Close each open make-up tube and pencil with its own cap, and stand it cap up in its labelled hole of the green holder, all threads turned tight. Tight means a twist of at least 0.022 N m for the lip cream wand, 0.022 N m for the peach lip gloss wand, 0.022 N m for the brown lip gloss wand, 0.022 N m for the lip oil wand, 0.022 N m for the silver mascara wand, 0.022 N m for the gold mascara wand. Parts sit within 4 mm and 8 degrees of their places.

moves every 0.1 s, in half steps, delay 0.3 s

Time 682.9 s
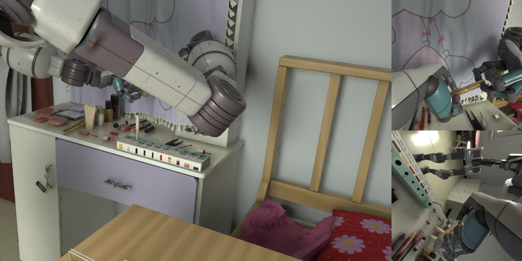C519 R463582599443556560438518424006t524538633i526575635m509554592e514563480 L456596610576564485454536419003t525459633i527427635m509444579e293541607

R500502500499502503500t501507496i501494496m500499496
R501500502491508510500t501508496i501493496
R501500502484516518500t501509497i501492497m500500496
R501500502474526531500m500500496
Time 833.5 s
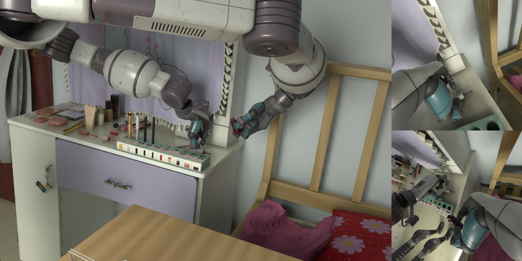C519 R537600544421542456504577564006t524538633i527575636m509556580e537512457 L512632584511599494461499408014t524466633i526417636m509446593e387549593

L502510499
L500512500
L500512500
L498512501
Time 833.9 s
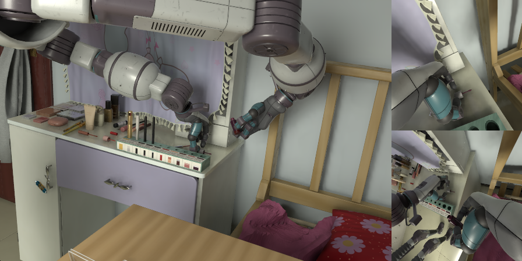C519 R537600544421542456504577564006t524538633i527575636m509556580e537512457 L512634584511599494461499408014t524466633i526417636m509446593e387550592

L500512500
L500512500e504498498
L500508500e504496498
L500504500
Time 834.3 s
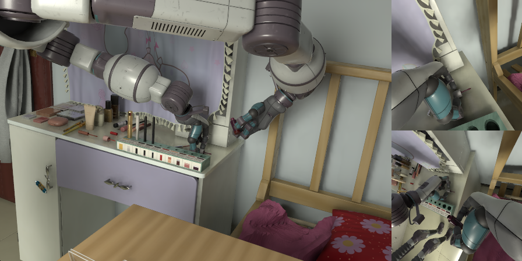C519 R537600544421542456504577564006t524538633i527575636m509556580e537512457 L512636584511599494461499408014t524466633i526417636m509446593e387551591

L499506498
hold
hold
R500500500
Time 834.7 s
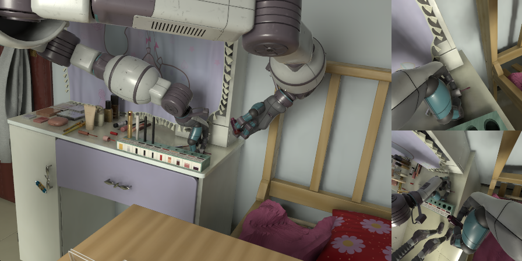C519 R537600544421542456504576564006t524538633i527575636m509556580e537511457 L512638584511599494461499408014t524466633i526417636m509446593e387551591

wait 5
Lt500499500i500502500
Lt500495500i500505500
hold
Li500505500
Li500505500
Li501505500
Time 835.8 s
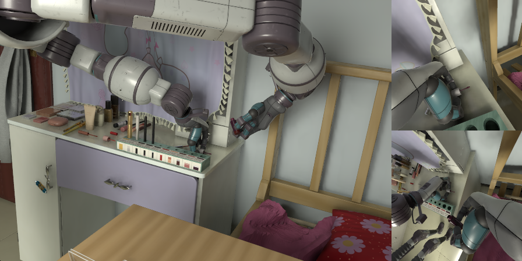C519 R537600544421542456504577564006t524538633i527575636m509556580e537511457 L512638584511599494461499408012t524465633i526419635m509446593e387552590

L500502500t500501499i500502499
Lt501497498i501504497m500500496
L500504500t501494497i501506496
Lm500501496
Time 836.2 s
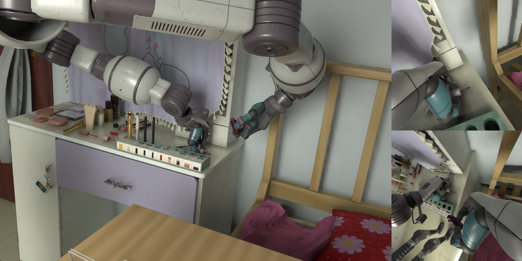C519 R537600544421542456504577564006t524538633i527575636m509556580e537511457 L512638584511599494461499408006t524462633i526424636m509446593e387551590

L500502500t501492498i501507498m500500496
L500504500t501492498m500500496
Lm500500496
Lm500500496
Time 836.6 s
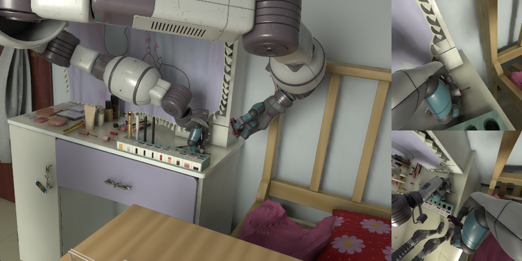C519 R537600544421542456504577564006t524538633i527575636m509556580e537511457 L512639584511599494461499408005t524462632i527426634m509446589e387552590

hold
Li501507497m500500496
hold
Lm500499497
